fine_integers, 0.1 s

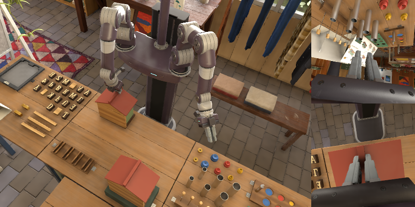R 296 -86 226, -33 1 -95, -3 100 2, 14. L 346 525 282, 50 58 -64, -76 65 0, 14. Base. Camera 1040 509 1352, -55 -25 -80, -49 87 6
29617,-8585,22627,520,-28089,-192,1354,34615,52461,28195,-9625,21033,4533,1380,0,0,0

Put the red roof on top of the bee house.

29730,-8535,22378,532,-28075,-91,649,34687,52495,28166,-9629,21044,4533,1380,8,-5,1
